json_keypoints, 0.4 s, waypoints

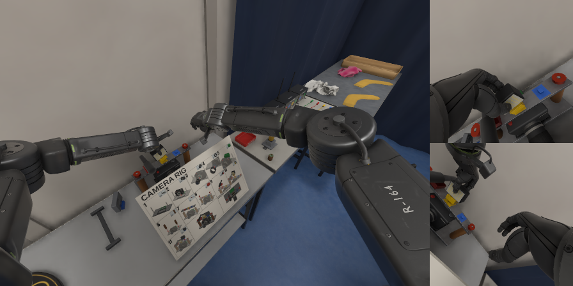R 661 124 1104, 36 0 -93, 55 81 21, 40, tips 13 13 105, 20 66 105, 5 66 106, -8 34 56, -18 33 50. L 619 313 1005, 16 -15 -98, -66 -75 0, 21, tips 13 -22 104, 19 -55 105, 5 -55 105, -9 -35 47, -18 -35 43. Base. Camera 137 11 1554, 71 8 -70, 11 -99 0
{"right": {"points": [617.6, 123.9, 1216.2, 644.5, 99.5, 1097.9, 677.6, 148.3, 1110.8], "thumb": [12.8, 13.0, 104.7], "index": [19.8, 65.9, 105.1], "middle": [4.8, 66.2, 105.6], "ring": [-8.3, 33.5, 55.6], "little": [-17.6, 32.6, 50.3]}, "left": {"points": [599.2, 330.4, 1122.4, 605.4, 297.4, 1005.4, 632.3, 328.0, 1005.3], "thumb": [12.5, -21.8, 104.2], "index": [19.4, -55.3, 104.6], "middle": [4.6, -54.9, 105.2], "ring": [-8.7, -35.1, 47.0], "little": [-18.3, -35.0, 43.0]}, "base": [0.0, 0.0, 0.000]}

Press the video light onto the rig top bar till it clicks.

{"right": {"points": [617.5, 123.9, 1216.3, 644.4, 99.5, 1097.9, 677.5, 148.3, 1110.8], "thumb": [12.8, 13.3, 104.6], "index": [20.6, 66.0, 105.1], "middle": [4.8, 66.1, 105.6], "ring": [-8.3, 33.5, 55.5], "little": [-17.4, 32.6, 50.4]}, "left": {"points": [621.4, 309.5, 1124.7, 617.0, 296.2, 1004.8, 634.2, 315.7, 1004.8], "thumb": [13.8, -42.8, 97.2], "index": [19.0, -46.4, 101.9], "middle": [4.4, -43.6, 100.8], "ring": [-8.8, -35.2, 46.7], "little": [-18.0, -35.1, 43.1]}}
